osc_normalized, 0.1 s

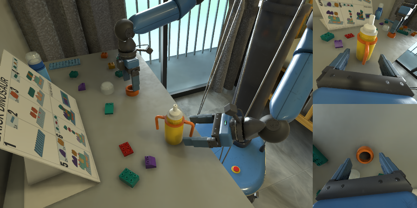R 466 -255 53, 0 0 -100, 12 99 0, 81. L 468 101 62, 52 -78 -34, -84 -55 0, 86. Base. Camera 811 382 533, -46 -61 -64, -79 61 -2

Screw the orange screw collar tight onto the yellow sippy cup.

[-0.001, 0.002, -0.050, -0.005, -0.005, 0.000, -0.54, 0.028, -0.043, -0.006, 0.000, 0.000, 0.000, -0.77, 0.000, 0.000, 0.000]
